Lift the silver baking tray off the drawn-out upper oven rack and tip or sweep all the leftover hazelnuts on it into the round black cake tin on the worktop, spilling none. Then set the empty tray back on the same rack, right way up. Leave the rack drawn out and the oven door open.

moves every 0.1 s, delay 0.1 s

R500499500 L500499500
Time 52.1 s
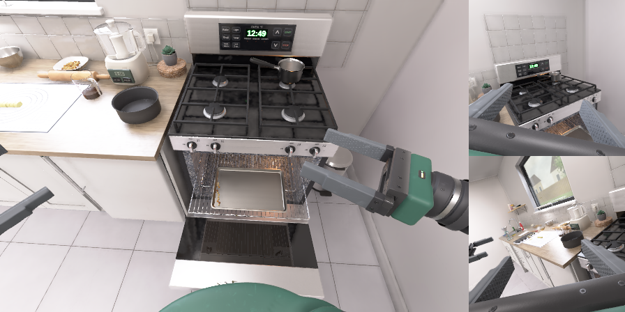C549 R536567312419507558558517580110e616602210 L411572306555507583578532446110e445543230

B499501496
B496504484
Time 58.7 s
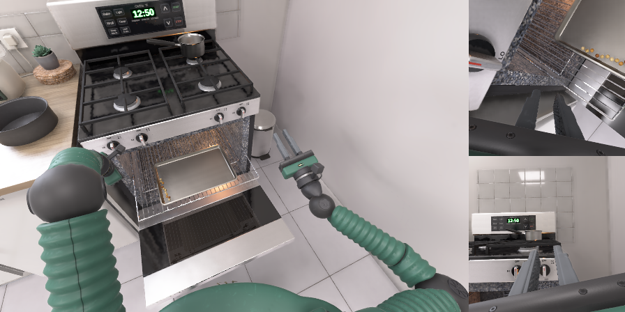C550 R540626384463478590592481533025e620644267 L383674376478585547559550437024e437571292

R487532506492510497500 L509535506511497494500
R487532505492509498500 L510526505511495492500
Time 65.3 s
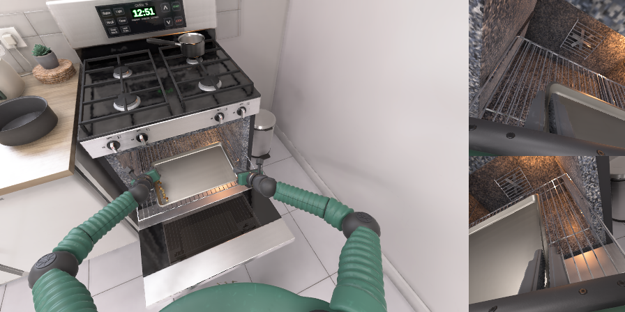C550 R504705402456555571590525537009e590645306 L400705403480554582589475538010e392643279

R511456464 L511456463
R511455464501499500500 L511456463
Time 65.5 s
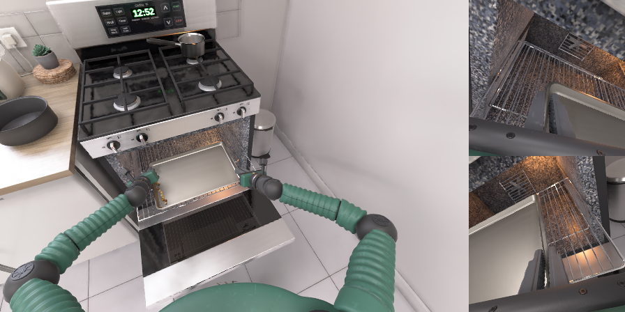C550 R506696394456555571590525537009e597641302 L402696395480554582589475538010e386638273

R511455465 L511455463
R508453468501499500500 L508451466500500501500
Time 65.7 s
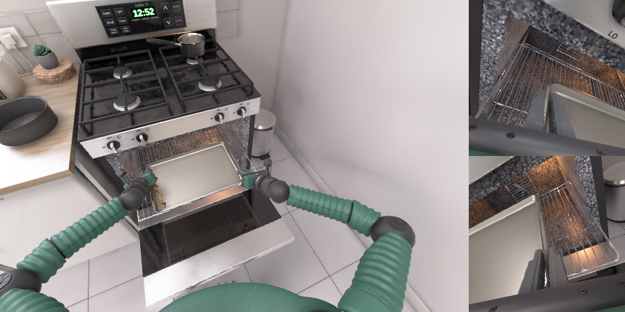C550 R508687387455555571589525538009e603636298 L405688388480554582589475538010e382633267

R504450473 L505449469500499501500
R498447479501499499500 L499446475
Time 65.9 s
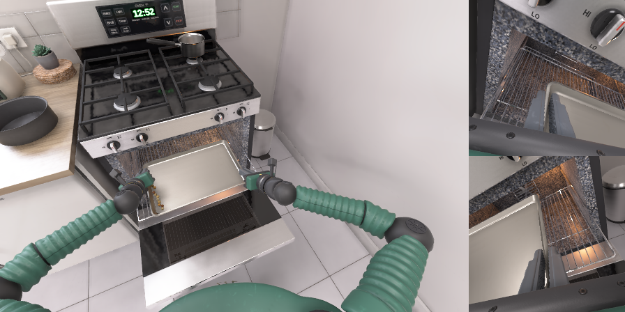C550 R510678381455555570589525538009e607630295 L406678381480554582589475538010e378627262

R493445484501498499500 L494445480500499501500
R489444490 L489443485500499501500e498463482
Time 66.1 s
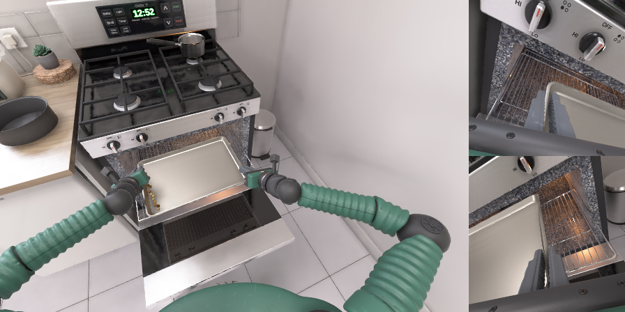C550 R509670377454555570589525538009e609621293 L406670377479554581589475539010e376619257

R486443493501498500500 L487442489500499501500
R485443495e490463502 L485442490500498501500
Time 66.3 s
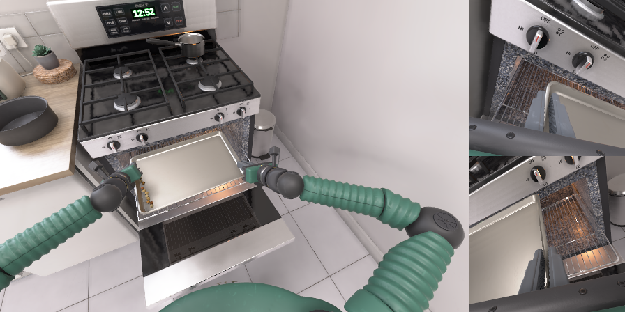C550 R506656375453555569588525539009e609612293 L403656373479555581588475540009e376612253

R485443495502498499500 L485442490
R485444494 L486442489500498502500
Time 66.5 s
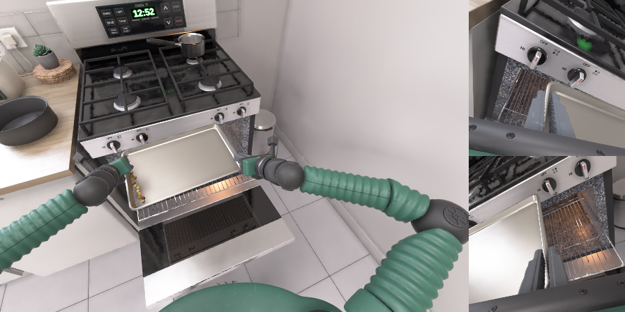C550 R503644374453555569588525540009e607604294 L399645371478555581588475541009e376604249

R485444493502498500500 L485442487500498502500
R484446489502498500500 L485444483501498502500e507476480
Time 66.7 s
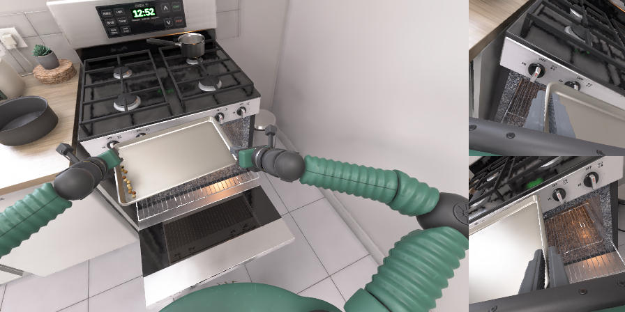C550 R500633373452555568587525541009e605596293 L396634369477555580587475542009e378597244

R483448485501498499500 L484447477501497502500
R482452480501498499500 L483451471500497501500
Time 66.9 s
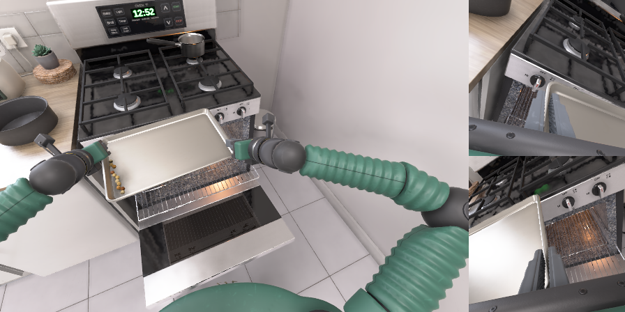C550 R496622371451555568587525543009e602590292 L393623365476555580587475543009e379592240

R482456476501497500500 L483454467500497501500
R483462474501497500500 L484459465501497501500
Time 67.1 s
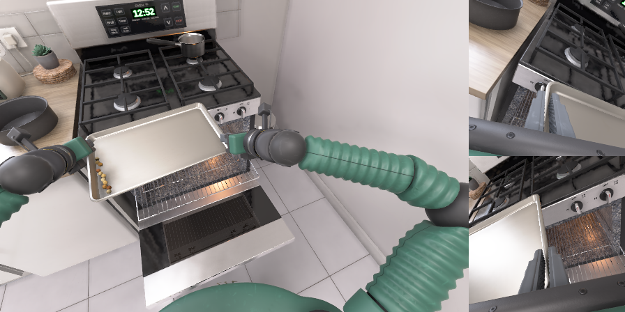C550 R492613366450555567586525544009e599584291 L389614359475555580586475545009e380588233

R484467475501497500500 L485465467501497502500
R488475481 L489473474
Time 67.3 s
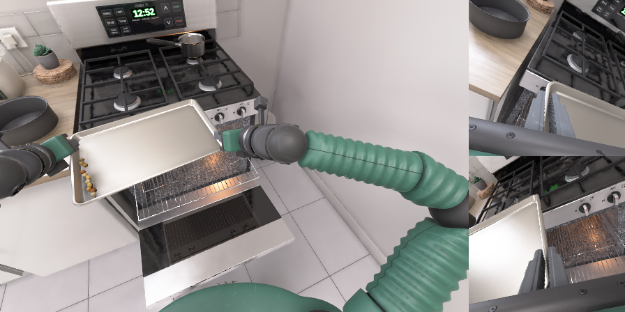C550 R489606361448555566585525546009e597580290 L385606352473555579585475546009e381586226

R492483487 L493481483500498502500
R497490494501499500500 L498489492
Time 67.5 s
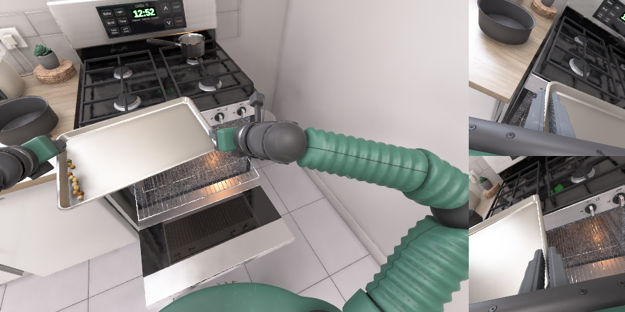C550 R486601358448555565585525547009e596577290 L383602347472555579585475547009e382586221

hold
L502496499
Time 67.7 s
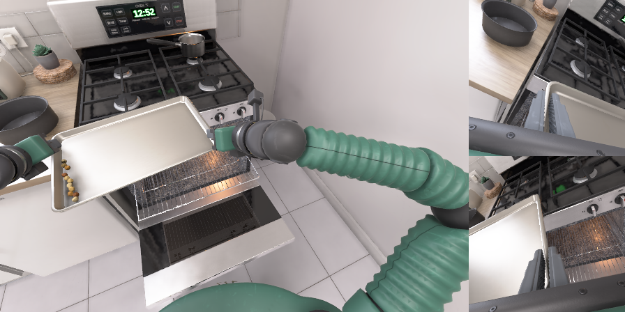C550 R485600357447555565585525547009e595576289 L382601346472555579584475547010e383586220

hold
L502496499
B500502500
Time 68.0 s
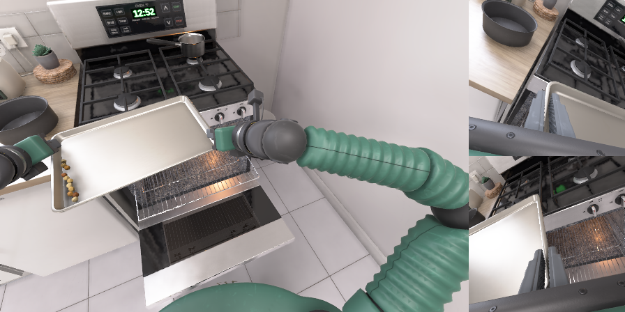C550 R485600357447554565584525548009e595576289 L382600346471555579584475548010e383585219

B499507500
B497516501
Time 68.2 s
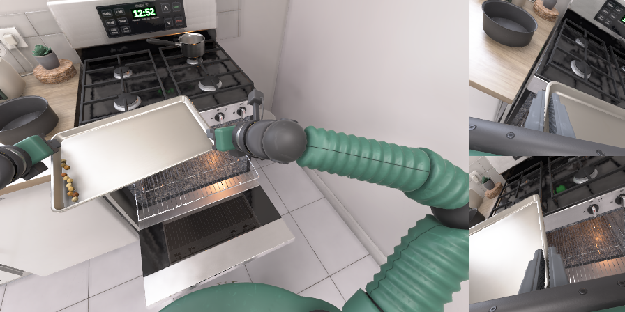C550 R485600357447554565584525548009e595576289 L382600346471555579584475548010e383585220

R498498499501500499500 B495525502
R495498498 B494533502
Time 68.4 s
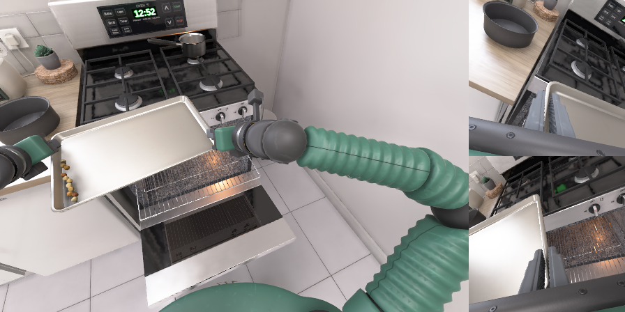C550 R485600356447554565584526548009e593576289 L382600346471555579585476548010e381585219

B493539503
B492545503
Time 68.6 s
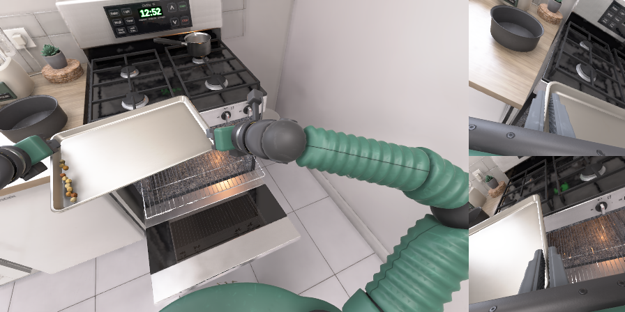C550 R484600357447554565584525548009e593576289 L381600346471555579584476548010e381586219

B491551504
B490557504
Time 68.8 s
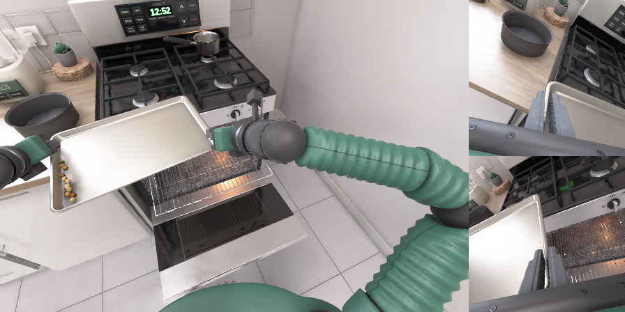C550 R485600357447554565584525548009e593576289 L381600346471555579584476548010e382586219

B489561504
B488564505
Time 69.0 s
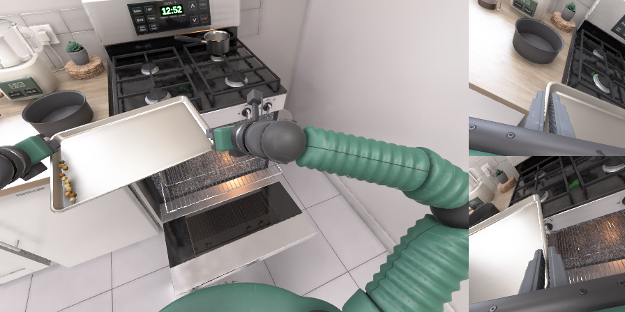C550 R485600357447554565584525548009e593576289 L381600346471555579584476548010e381586219

B488566505
B488567505
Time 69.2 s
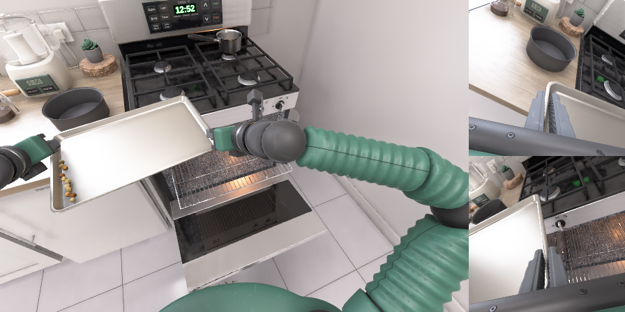C550 R485600357447554565584525548009e594576289 L382600346471555579584476548010e382585219

B488568505
B488567505
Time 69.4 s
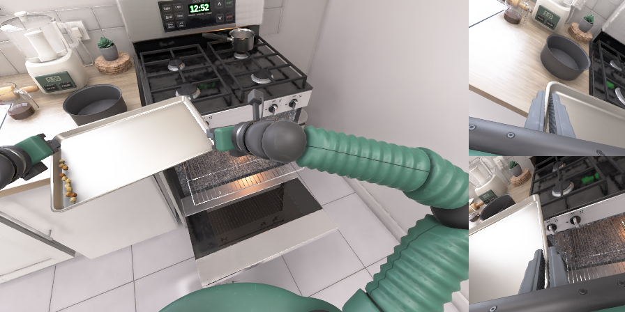C550 R485600357447554565584525548009e591576288 L382600346471555579584475548010e379585218

B488565504
B488562504
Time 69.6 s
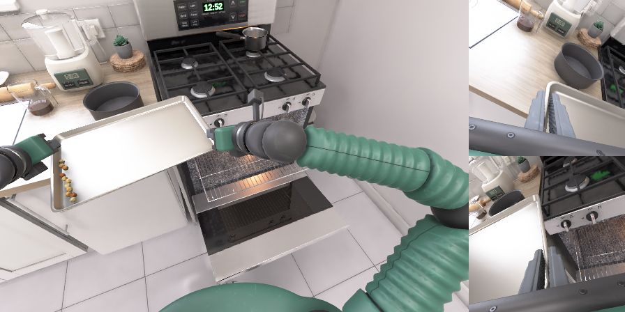C550 R485600357447554565584525548009e595576289 L382600346471555579584475548010e383585219

B489559504
B490554504
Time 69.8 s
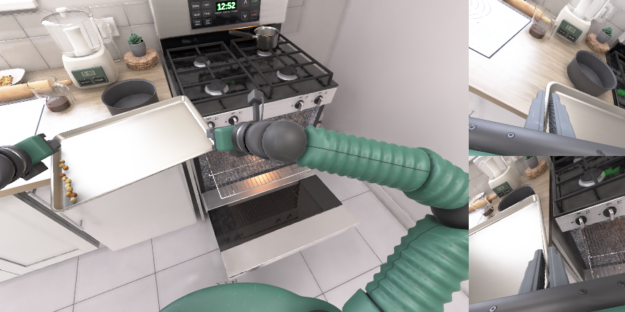C550 R485600357447555565584525548009e596576289 L382601346471555579584475548010e384585220

B491548504
B493542503
